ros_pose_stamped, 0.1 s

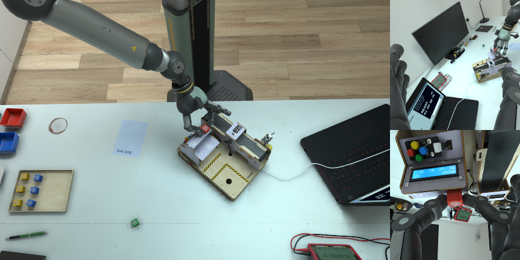R 356 -392 183, 52 -1 -85, 3 100 0, 15, tips 0 -17 145, 23 78 145, 0 16 146, -23 86 142. L 559 97 551, 1 -98 -19, -90 7 -42, 126, tips 0 76 145, 23 -74 147, 0 -74 147, -23 -74 147. Camera 669 -691 1030, -35 29 -89, 70 71 -4
right_pose: {position: {x: 0.3560, y: -0.3918, z: 0.1826}, orientation: {x: 0.013, y: 0.963, z: -0.003, w: 0.270}}
right_gripper: {position: 0.0153}
right_thumb: {thumb_x: 0.0000, thumb_y: -0.0170, thumb_z: 0.1445}
right_index: {index_x: 0.0230, index_y: 0.0782, index_z: 0.1446}
right_middle: {middle_x: 0.0000, middle_y: 0.0160, middle_z: 0.1457}
right_ring: {ring_x: -0.0230, ring_y: 0.0857, ring_z: 0.1420}
left_pose: {position: {x: 0.5592, y: 0.0969, z: 0.5511}, orientation: {x: 0.415, y: -0.649, z: 0.542, w: 0.336}}
left_gripper: {position: 0.1261}
left_thumb: {thumb_x: 0.0000, thumb_y: 0.0758, thumb_z: 0.1449}
left_index: {index_x: 0.0230, index_y: -0.0741, index_z: 0.1465}
left_middle: {middle_x: 0.0000, middle_y: -0.0741, middle_z: 0.1465}
left_ring: {ring_x: -0.0230, ring_y: -0.0741, ring_z: 0.1465}

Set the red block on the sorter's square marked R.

right_pose: {position: {x: 0.3561, y: -0.3914, z: 0.1809}, orientation: {x: 0.013, y: 0.963, z: -0.003, w: 0.270}}
right_gripper: {position: 0.0009}
right_thumb: {thumb_x: 0.0000, thumb_y: -0.0104, thumb_z: 0.1421}
right_index: {index_x: 0.0230, index_y: 0.0790, index_z: 0.1447}
right_middle: {middle_x: 0.0000, middle_y: 0.0044, middle_z: 0.1416}
right_ring: {ring_x: -0.0230, ring_y: 0.0861, ring_z: 0.1418}
left_pose: {position: {x: 0.5582, y: 0.0970, z: 0.5515}, orientation: {x: 0.414, y: -0.649, z: 0.543, w: 0.336}}
